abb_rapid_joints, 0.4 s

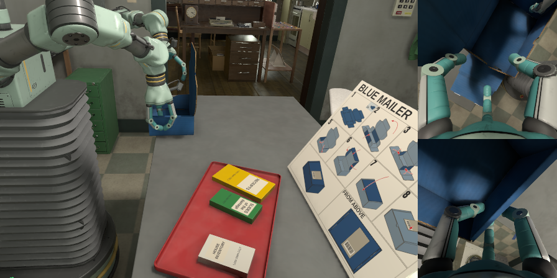R joints 120 22 -128 100 -88 70 -54, 520 -115 876, 9 1 -100, 16 -99 0, 9, tips 0 -14 145, 7 10 143, -7 9 141. L joints 105 46 -95 103 -95 74 -81, 540 135 959, 23 -46 -86, -48 -82 31, 85, tips 0 51 146, 44 -25 147, -43 -25 147. Torso joints 247. Base. Camera 582 -1014 1308, 9 88 -47, 100 -8 4
T_ROB_R: MoveAbsJ [119.9,21.6,-128.1,99.6,-88.1,69.7,-54.2], vmax, fine, tool0;
T_ROB_R: g_MoveTo 8.8;
T_ROB_R: Set_thumb [0.0,-13.7,144.9];
T_ROB_R: Set_index [7.0,10.4,143.0];
T_ROB_R: Set_middle [-6.5,8.9,141.3];
T_ROB_L: MoveAbsJ [105.0,46.2,-94.7,103.3,-95.3,73.8,-80.9], vmax, fine, tool0;
T_ROB_L: g_MoveTo 84.7;
T_ROB_L: Set_thumb [0.0,50.7,146.5];
T_ROB_L: Set_index [43.5,-25.2,146.6];
T_ROB_L: Set_middle [-43.3,-25.2,146.5];
Set_torso [247.1];
Set_base [0.0,0.0,0.0];

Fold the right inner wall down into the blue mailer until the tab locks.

T_ROB_R: MoveAbsJ [121.7,21.6,-127.4,99.2,-86.9,71.7,-55.9], vmax, fine, tool0;
T_ROB_R: g_MoveTo 32.0;
T_ROB_R: Set_thumb [0.0,-26.5,145.8];
T_ROB_R: Set_index [22.3,14.0,145.7];
T_ROB_R: Set_middle [-18.8,12.6,145.2];
T_ROB_L: MoveAbsJ [94.6,58.3,-85.7,105.9,-84.2,61.5,-66.6], vmax, fine, tool0;
T_ROB_L: g_MoveTo 85.2;
T_ROB_L: Set_thumb [0.0,50.9,146.5];
T_ROB_L: Set_index [43.7,-25.5,146.3];
T_ROB_L: Set_middle [-43.6,-25.4,146.5];
